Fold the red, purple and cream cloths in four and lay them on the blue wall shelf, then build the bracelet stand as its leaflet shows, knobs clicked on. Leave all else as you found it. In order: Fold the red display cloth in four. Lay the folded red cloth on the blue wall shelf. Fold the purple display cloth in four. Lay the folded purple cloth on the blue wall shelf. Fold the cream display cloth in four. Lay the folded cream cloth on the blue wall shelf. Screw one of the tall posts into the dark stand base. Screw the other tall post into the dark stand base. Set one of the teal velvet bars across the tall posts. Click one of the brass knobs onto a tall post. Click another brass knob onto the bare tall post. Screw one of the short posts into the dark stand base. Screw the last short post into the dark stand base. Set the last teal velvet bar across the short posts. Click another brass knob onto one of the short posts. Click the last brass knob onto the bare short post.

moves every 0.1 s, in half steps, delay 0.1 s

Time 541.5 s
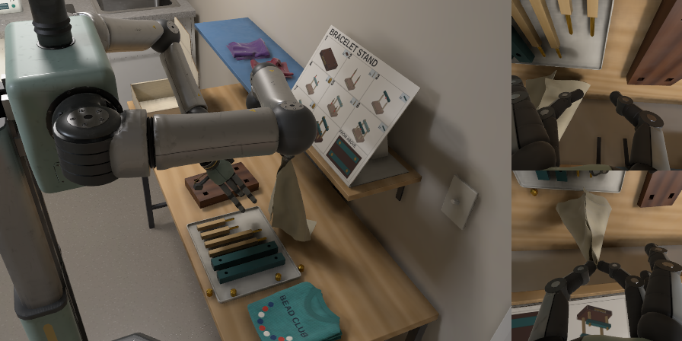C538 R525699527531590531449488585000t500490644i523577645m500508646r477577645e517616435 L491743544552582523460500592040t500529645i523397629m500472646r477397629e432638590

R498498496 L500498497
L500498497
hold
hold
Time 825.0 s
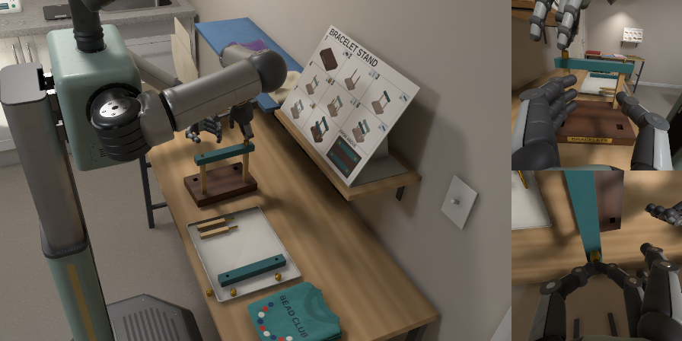C538 R496719582513597521460486590000t500489640i523571648m500504644r477571648e507621502 L462735603546500411411500454059t500539645i523462647m500462647r477463647e373674644

Rt500503500i500514494m500494498r500514494
Rt500520491i500514493m500471480r500514493
Rt500532480i500507496m500457459r500507496
Ri500496502m500461462r500496502
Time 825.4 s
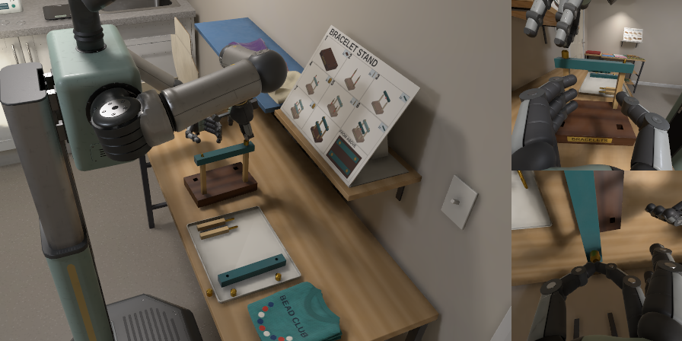C538 R496719582513597521460486590000t500491640i523584642m500502644r477584642e507621502 L462735603546500411411500454059t500539645i523462647m500462647r477463647e373674644

Rt500523485i500493504m500466471r500493504
Rt500516490i500493503m500473479r500493503
Rt500510494i500493503m500480487r500493503
Rt500504497i500493503m500488493r500493503
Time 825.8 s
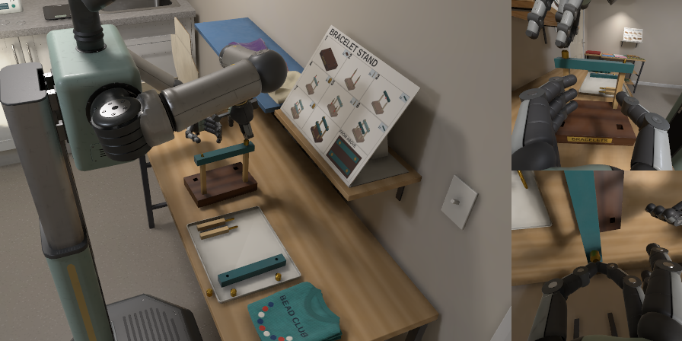C538 R496719582513597521460486590000t500493640i523578645m500503644r477578645e507621502 L462735603546500411411500454059t500539645i523462647m500462647r477463647e373674644

Rt500498500i500493503m500497499r500493503
Rt500494502m500504502
Ri500505498r500505498
Ri500512495r500512494
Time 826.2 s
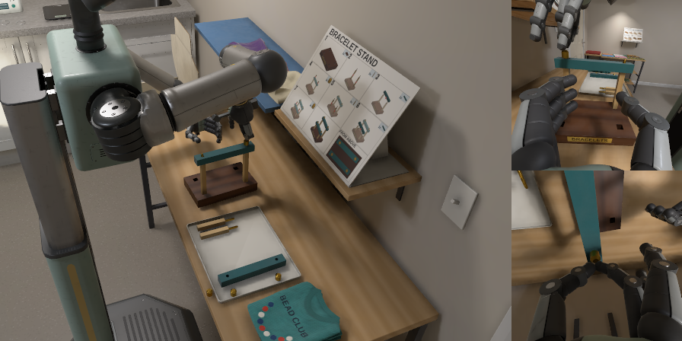C538 R496719582513597521460486590000t500488641i523571648m500505645r477571648e507621502 L462735603546500411411500454059t500539645i523462647m500462647r477463647e373674644

Rt500514493i500515493m500478486r500515493
Rt500529483i500510495m500460466r500510495
Rt500533477i500502499m500458457r500502499
Rt500526483i500494503m500464468r500493504
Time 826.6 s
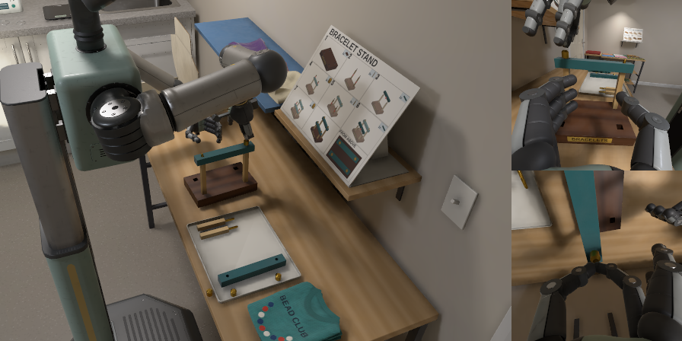C538 R496719582513597521460486590000t500491640i523585642m500502643r477585642e507621502 L462735603546500411411500454059t500539645i523462647m500462647r477463647e373674644

Rt500519488m500470476r500493504
Rt500513492i500493503m500477484r500493503
Rt500507496i500493503m500485491r500493503
Rt500501499i500493503m500493497r500493503
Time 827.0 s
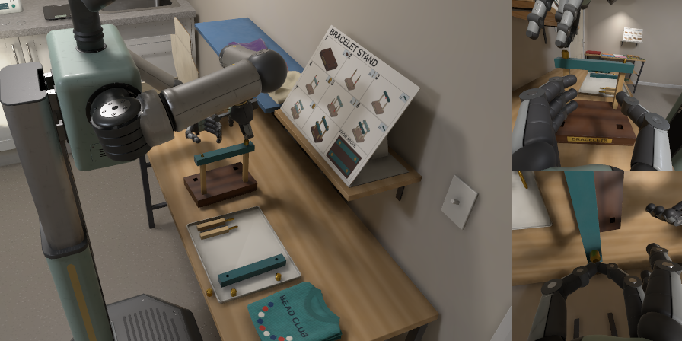C538 R496719582513597521460486590000t500492639i523578645m500503643r477577646e507621502 L462735603546500411411500454059t500539645i523462647m500462647r477463647e373674644

Rt500496502i500493503m500502502r500493503
Rt500495502i500498500m500505503r500499500
Ri500508496m500504502r500508496
Rt500506498i500514493m500489495r500515493
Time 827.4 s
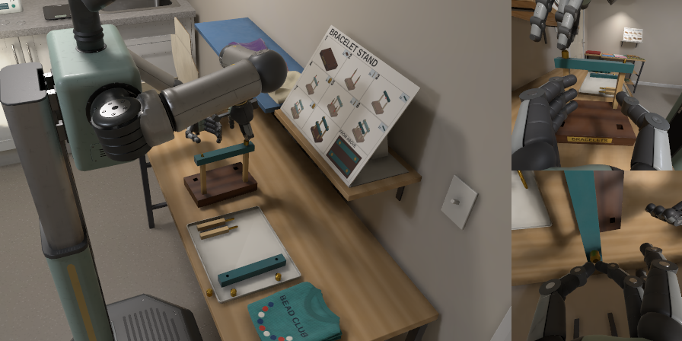C538 R496719582513597521460486590000t500488641i523572647m500506645r477572648e507621502 L462735603546500411411500454059t500539645i523462647m500462647r477463647e373674644

Rt500522488i500513494m500467476r500514493
Rt500534478i500506497m500456457r500506497
Rt500530480i500495503m500461462r500495502
Rt500523486m500466471
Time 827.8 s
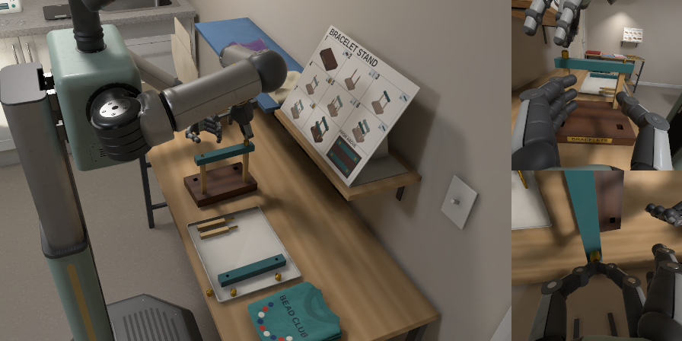C538 R496719582513597521460486590000t500492640i523585642m500502643r477585642e507621502 L462735603546500411411500454059t500539645i523462647m500462647r477463647e373674644

Rt500516490i500493503m500472479r500493503
Rt500510494i500493503m500479486r500493503
Rt500504497i500493503m500488493r500493503
Rt500498500i500493503m500497499r500493503
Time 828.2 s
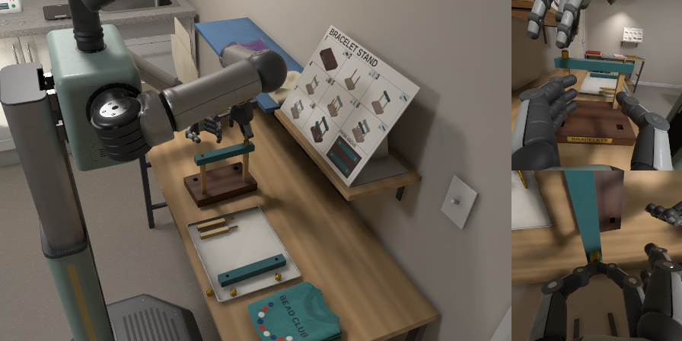C538 R496719582513597521460486590000t500492640i523576646m500503644r477576646e507621502 L462735603546500411411500454059t500539645i523462647m500462647r477463647e373674644

Rt500494502i500494502m500505503r500493503
Ri500505498r500504498
Ri500512495m500503502r500512495
Rt500515493i500516493m500478485r500516493
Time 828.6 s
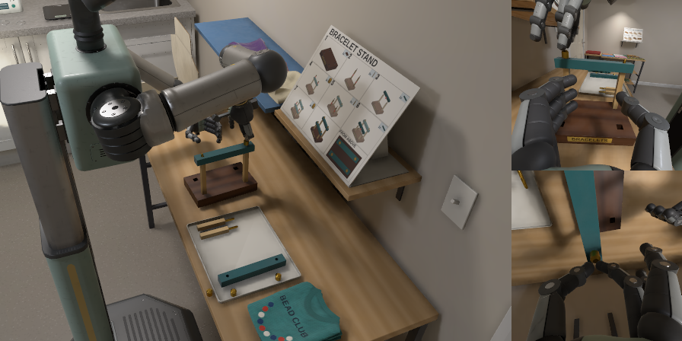C538 R496719582513597521460486590002t500487641i523574647m500507646r477573647e507621502 L462735603546500411411500454059t500539645i523462647m500462647r477463647e373674644

Rt500529483i500510495m500459465r500511495
Rt500533477i500502499m500458456r500502499
Rt500526483i500495503m500464467r500493503
Rt500519488i500493504m500470476
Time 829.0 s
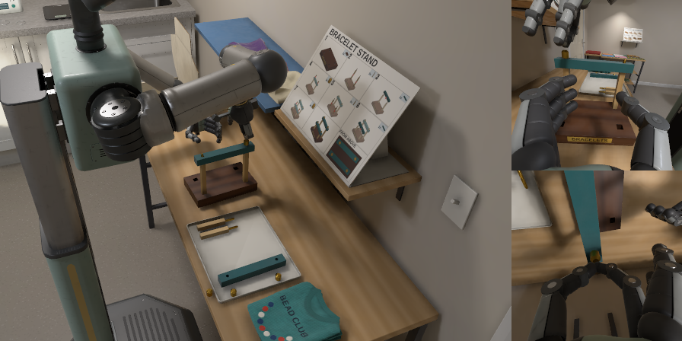C538 R496719582513597521460486590000t500492639i523585642m500502643r477585642e507621502 L462735603546500411411500454059t500539645i523462647m500462647r477463647e373674644

Rt500513492i500493504m500477483r500493503
Rt500507495i500493503m500485490r500493503
Rt500501499i500494503m500493496r500493503
Rt500496502i500495502m500501502r500493503
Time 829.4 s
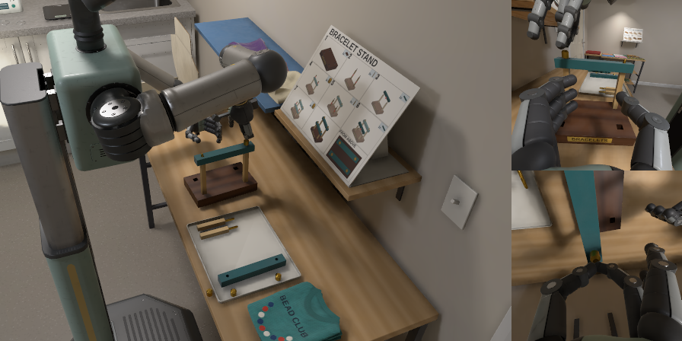C538 R496719582513597521460486590000t500491639i523576647m500503643r477575646e507621502 L462735603546500411411500454059t500539645i523462647m500462647r477462647e373674644

Rt500495503i500502499m500504503r500499500
Ri500508495r500508496
Rt500505499i500512494m500492496r500514494
Rt500521489i500511494m500469478r500514494
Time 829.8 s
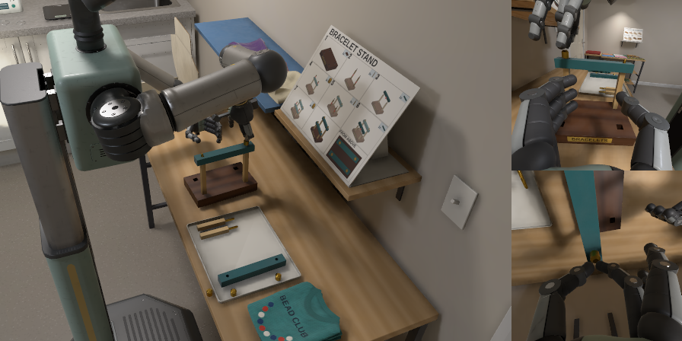C538 R496719582513597521460486590001t500487642i523578645m500506646r477576646e507621502 L462735603546500411411500454059t500539645i523462647m500462647r477463647e373674644

Rt500533478i500505497m500457458r500506497
Rt500530479i500498501m500460461r500496502
Rt500524484i500493504m500465470r500493504
Rt500517489i500493504m500472478r500493503
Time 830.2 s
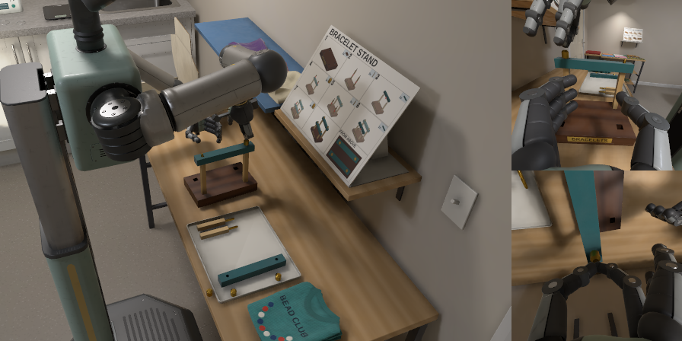C538 R496719582513597521460486590000t500493640i523584642m500502643r477583643e507621502 L462735603546500411411500454059t500539645i523462647m500462647r477463647e373674644

Rt500511493i500493503m500479485r500493503
Rt500505497i500493503m500487493r500493503
Rt500499500i500493503m500496499r500493503
Rt500494502i500494502m500505503r500494502
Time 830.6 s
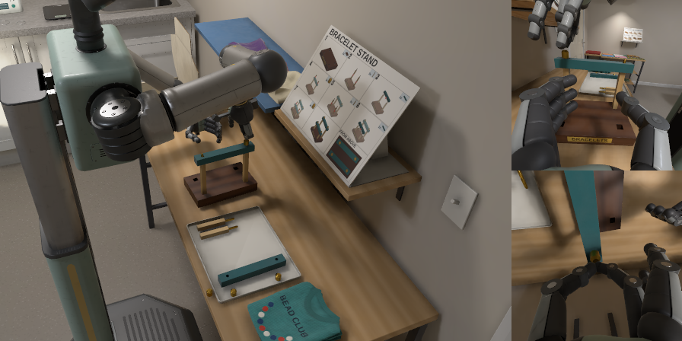C538 R496719582513597521460486590000t500491640i523575647m500503643r477574647e507621502 L462735603546500411411500454059t500539645i523462647m500462647r477462647e373674644

Ri500502499r500504498
Rt500498501i500510495m500501501r500512495
Rt500516492i500514493m500476484r500515493
Rt500530482i500510495m500459464r500510495
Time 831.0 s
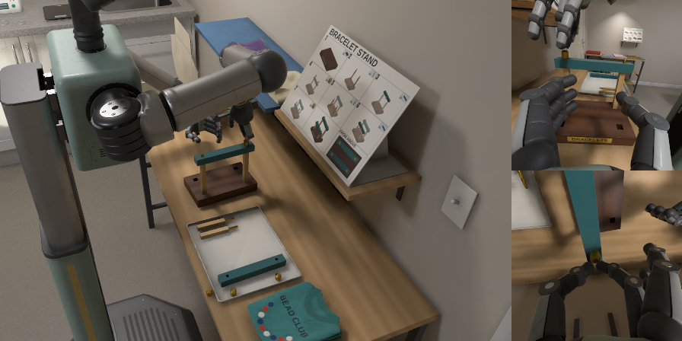C538 R496719582513597521460486590000t500487641i523578645m500505645r477579645e507621502 L462735603546500411411500454059t500539645i523462647m500462647r477462647e373674644

Rt500532478i500502499m500459458r500501499
Rt500525483i500493503m500465468r500493503
Rt500518488m500471476
Rt500512492i500493503m500478484r500493503
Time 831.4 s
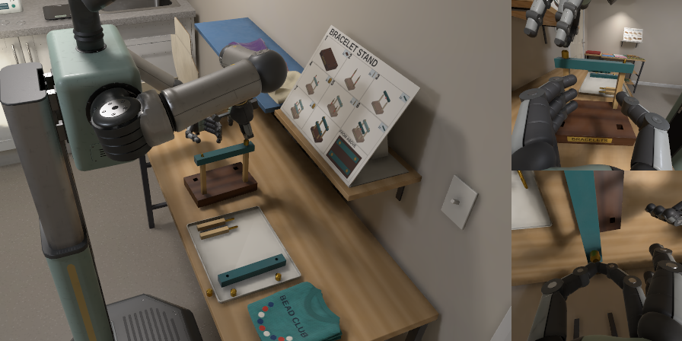C538 R496719582513597521460486590000t500493639i523580644m500503643r477580644e507621502 L462735603546500411411500454059t500539645i523462647m500462647r477463647e373674644

Rt500506496i500493503m500485491r500493503
Rt500500499i500493503m500493497r500493503
Rt500495502i500493503m500502502r500493503
Rt500495503i500501500m500505503r500501500
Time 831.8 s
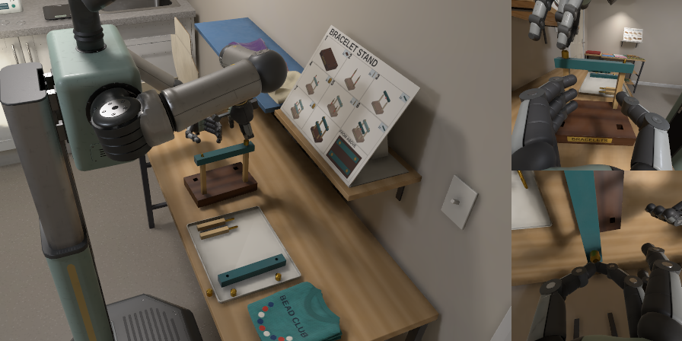C538 R496719582513597521460486590000t500490639i523572647m500503643r477573647e507621502 L462735603546500411411500454059t500539645i523462647m500462647r477462647e373674644

Ri500510496r500509496
Rt500508497i500515493m500487493r500515493
Rt500524487i500513494m500466474r500513494
Rt500534476i500505497m500456455r500505497
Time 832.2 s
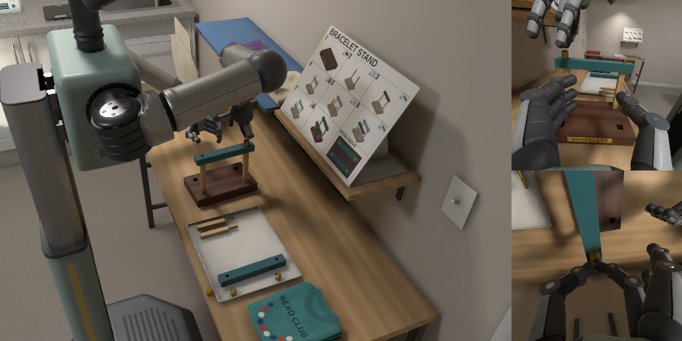C538 R496719582513597521460486590000t500489641i523582643m500502643r477582643e507621502 L462735603546500411411500454059t500539645i523462647m500462647r477462647e373674644

Rt500528481i500494503m500462464r500494503
Rt500521486m500468473
Rt500515491i500493503m500474481r500493503
Rt500509494i500493503m500481488r500493503
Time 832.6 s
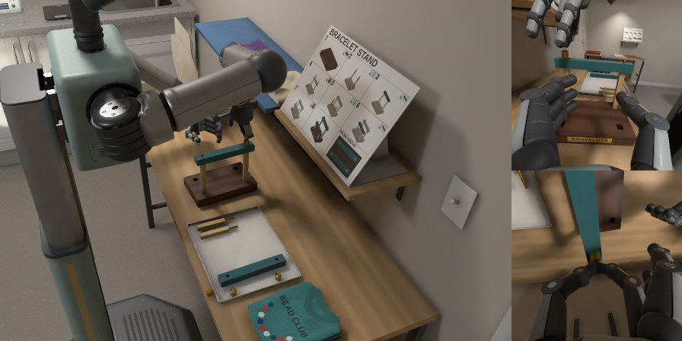C538 R496719582513597521460486590000t500492639i523579644m500503643r477579644e507621502 L462735603546500411411500454059t500539645i523462647m500462647r477463647e373674644

Rt500492504i500509495m500507503r500509495
Rt500494504i500521487m500508503r500521488
Rt500496504i500521487m500507503r500521488
Rt500499503i500514491m500503502r500513491
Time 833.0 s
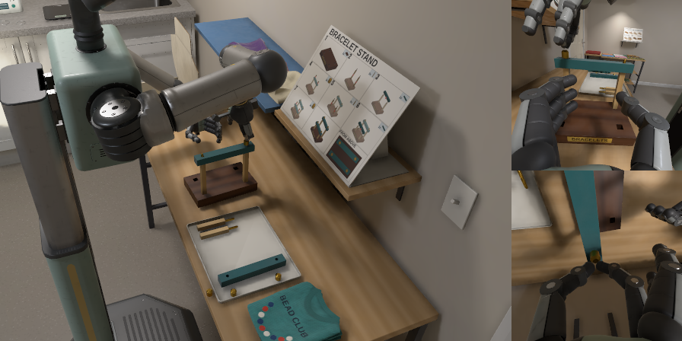C538 R496719582513597521460486590003t500487642i523590638m500508645r477590638e507621502 L462735603546500411411500454059t500539645i523462647m500462647r477463647e373674644

Rt500501502m500500501
Rt500502501m500498500
Rm500498499r500505496
Rt500502500
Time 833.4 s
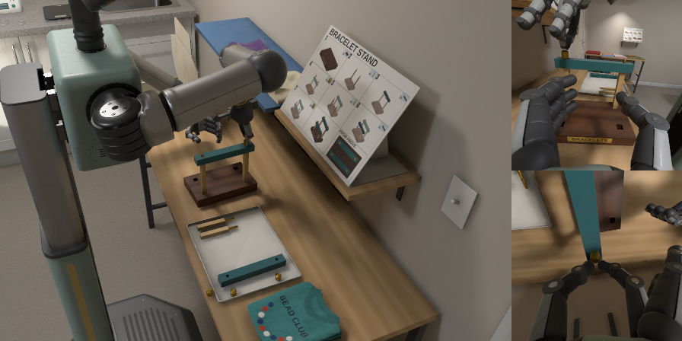C538 R496719582513597521460486590003t500487645i523600632m500509646r477595636e507621502 L462735603546500411411500454059t500539645i523462647m500462647r477463647e373674644

Rr500505495
Rm500499500r500501499
Rt500501500
hold
Rt500501501m500499500
hold
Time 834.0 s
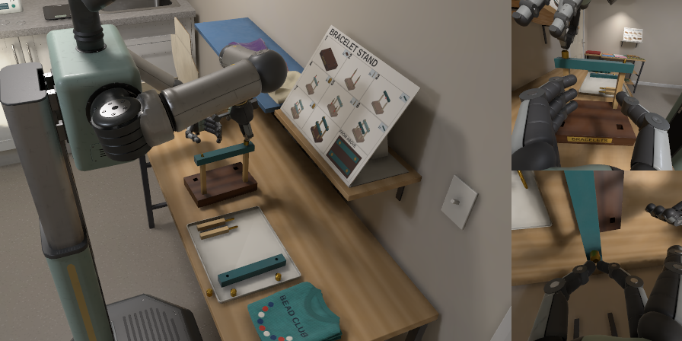C538 R496719582513597521460486590000t500489645i523600632m500507646r477600632e507621502 L462735603546500411411500454059t500539645i523462647m500462647r477463647e373674644

Rt500501500
R500500497
hold
R498502496
R497502497
R497504497
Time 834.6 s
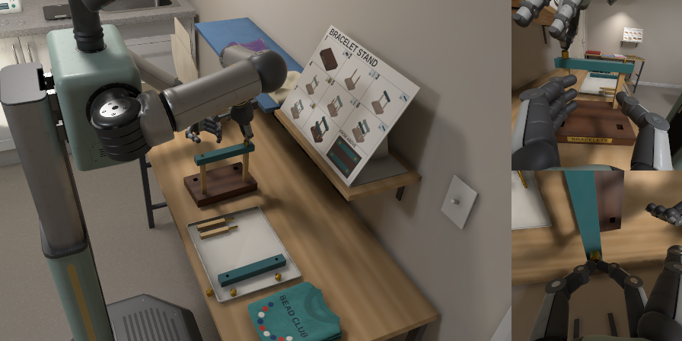C538 R496719582513597521460486590000t500490645i523600632m500507646r477600632e507621502 L462735603546500411411500454059t500539645i523462647m500462647r477463647e373674644

R500504497
R500504497
R498502496
R498504496m500499499
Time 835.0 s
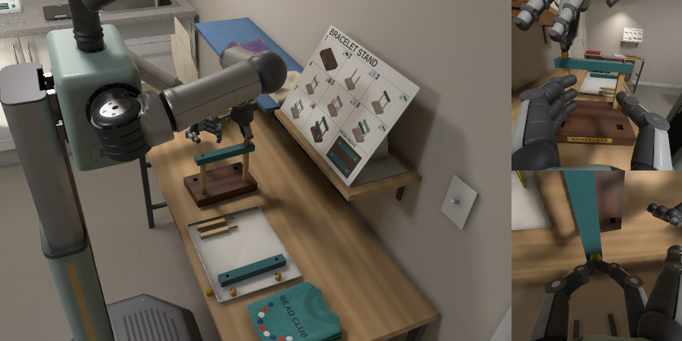C538 R496720583513597521460486590000t500490645i523600632m500507646r477600632e507622502 L462735603546500411411500454059t500539645i523462647m500462647r477463647e373674644

Rm500498499
Rt500500501m500497499
Rm500496498
Rm500495498
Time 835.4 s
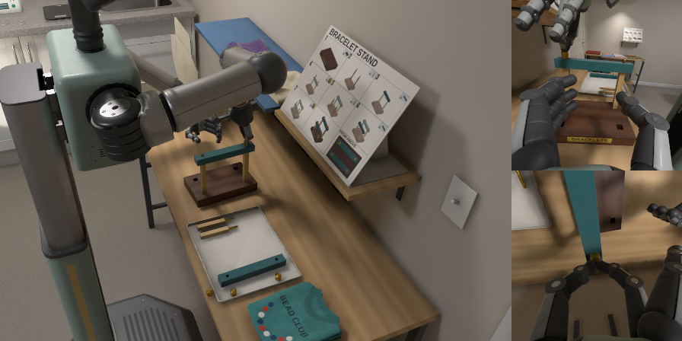C538 R496720582514597521460486590000t500490645i523600632m500507646r477600632e508622502 L462735603546500411411500454059t500539645i523462647m500462647r477463647e373674644

Rm500494498
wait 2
R498504496
hold
R498506496
R498508496
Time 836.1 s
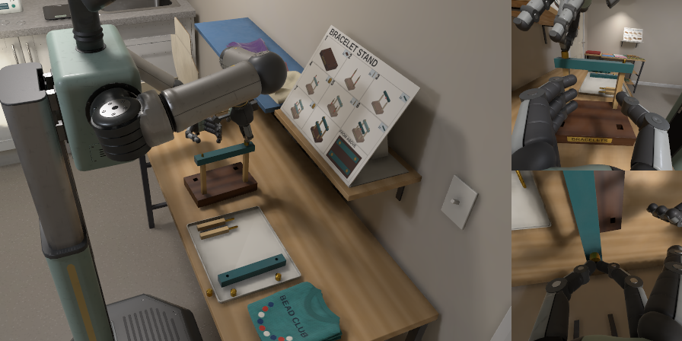C538 R496720582514597521460486590000t500490645i523600632m500506646r477600632e508622502 L462735603546500411411500454059t500539645i523462647m500462647r477463647e373674644

R498510496
Rt500501499m500499500
R498512496
R498514496t500501498m500498499
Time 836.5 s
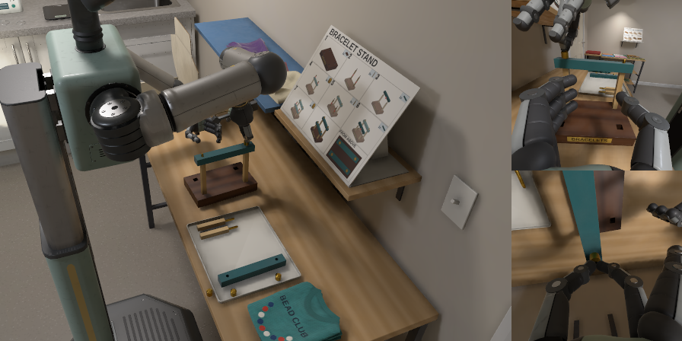C538 R496720583514597522460485590000t500490645i523600632m500507646r477600632e508622502 L462735603546500411411500454059t500539645i523462647m500462647r477462647e373674644

hold
Rm500494498
Rt500499501m500491497
hold
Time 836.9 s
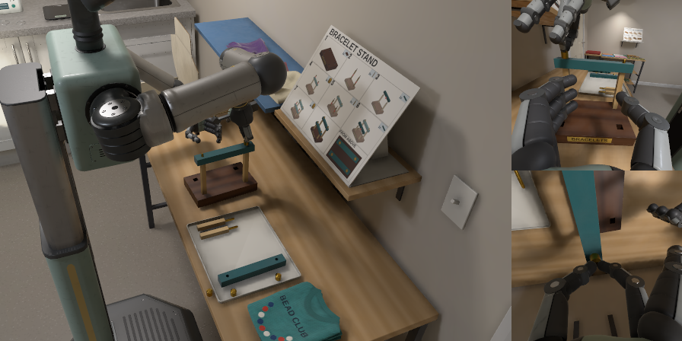C538 R495721583514597522460485590000t500491643i523600632m500509646r477600632e508622502 L462735603546500411411500454059t500539645i523462647m500462647r477463647e373674644

hold
hold
hold
R500512494
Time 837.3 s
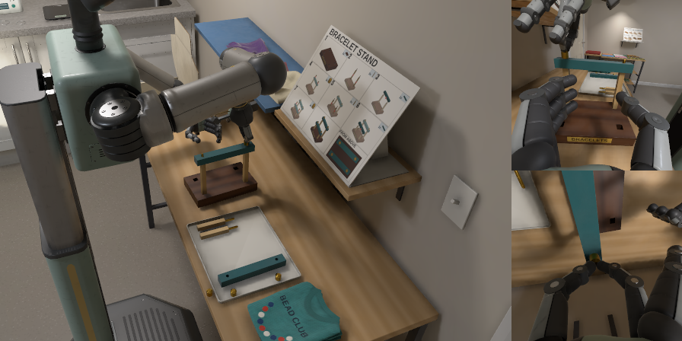C538 R495721583514597522460485590000t500490644i523600632m500508646r477600632e508622502 L462735603546500411411500454059t500539645i523462647m500462647r477462647e373674644

R500514494
hold
R500516494t500501502m500497499
R500518494t500502503m500496499e497504506
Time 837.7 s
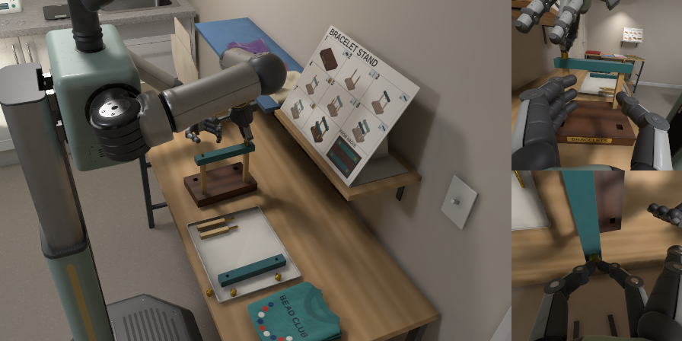C538 R495721583514597522460485590000t500490644i523600632m500508646r477600632e508623502 L462735603546500411411500454059t500539645i523462647m500462647r477463647e373674644

R500520494m500494499
R498522496m500491498
Rm500487497
Rt500498501m500484495
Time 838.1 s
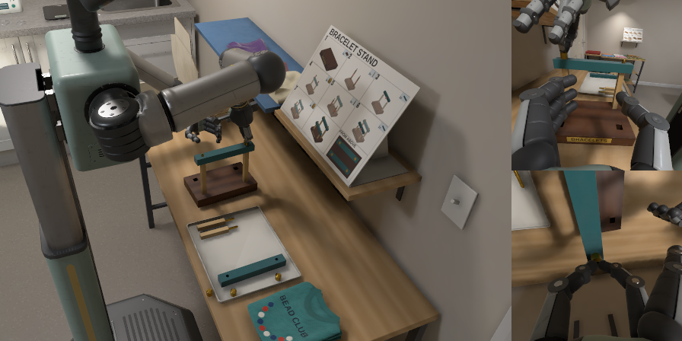C538 R495721583514596522460485590000t500492646i523600632m500510647r477600632e507622502 L462735602546500411411500454059t500539645i523462647m500462647r477462647e373674644

hold
hold
R500524494
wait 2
R500526494
R500528494
R498530493
R498532493
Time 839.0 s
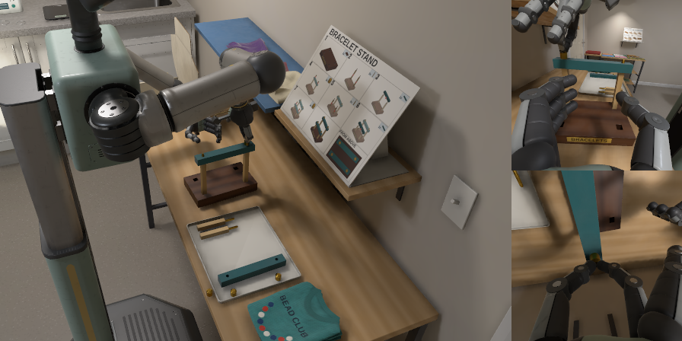C538 R496721583514596523460485590000t500490646i523600632m500508647r477600632e507622503 L462735602546500411411500454059t500539645i523462647m500462647r477463647e373674644

R498534493
hold
R500536494t500501498m500497497
Rt500501497m500496496
Rt500502497m500494496
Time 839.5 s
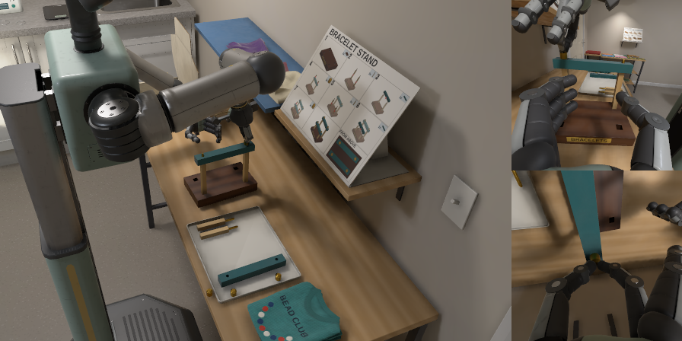C538 R496721583514596523460485590001t500491644i523600632m500509645r477600632e507622503 L462735602546500411411500454059t500539645i523462647m500462647r477463647e373674644

R498532493t500501499m500490497
Rt500501502m500488500
Rt500502504m500489501
hold
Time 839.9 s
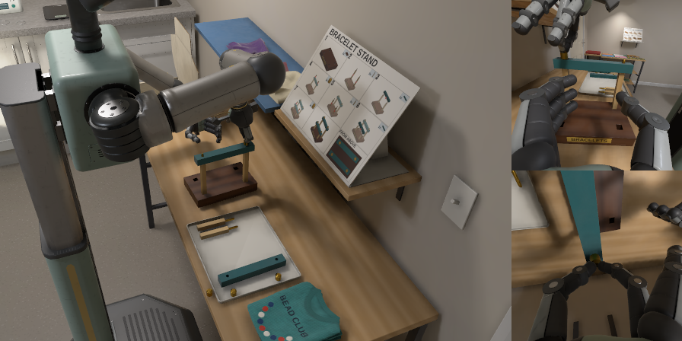C538 R495722583514596523460484590001t500490643i523600632m500509644r477600632e507622503 L462735602546500411411500454059t500539645i523462647m500462647r477463647e373674644

hold
R501532493
R501530493
R500526494
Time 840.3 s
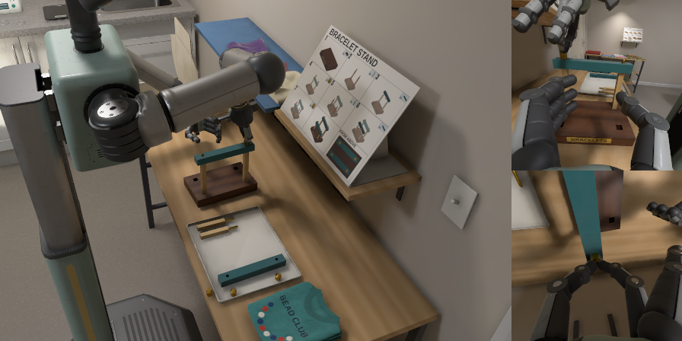C538 R496721583514596523460484590000t500491645i523600632m500509647r477600632e507622502 L462735602546500411411500454059t500539645i523462647m500462647r477463647e373674644

R497520494
R497514494
R498506496
R498500496t500499498m500496497
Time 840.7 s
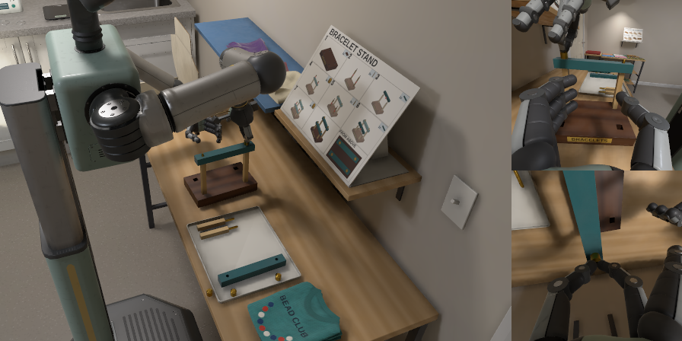C538 R496721583514597522460485590000t500491646i523599632m500508647r477600632e507622502 L462735603546500411411500454059t500539645i523462647m500462647r477463647e373674644

R497494497t500499497m500496496
R496492496t500499496m500497496
R496490496m500497496
R498492496t500501500m500499500
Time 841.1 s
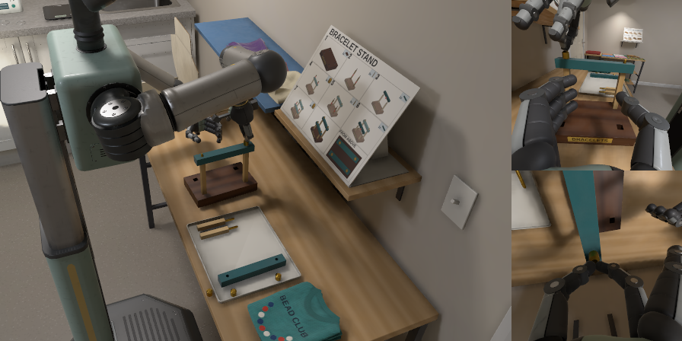C538 R495720583513597521460486590000t500490643i523600632m500505644r477600632e507621503 L462735603546500411411500454059t500539645i523462647m500462647r477462647e373674644

R500494497m500501501
Rt500501502m500501502
hold
hold
hold
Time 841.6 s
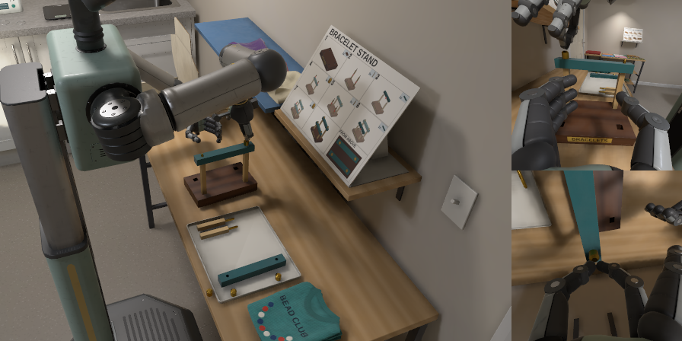C538 R496719583513597521460486590000t500490645i523600632m500507646r477600632e507620502 L462735603546500411411500454059t500539645i523462647m500462647r477462647e373674644

Rt500496500i500503497m500506501r500503497
R497500497499500499500t500492500m500510501
R498500496t500489500m500512501
R500498497497502497500t500488500m500512500
R501498496496502499500t500490500m500509500
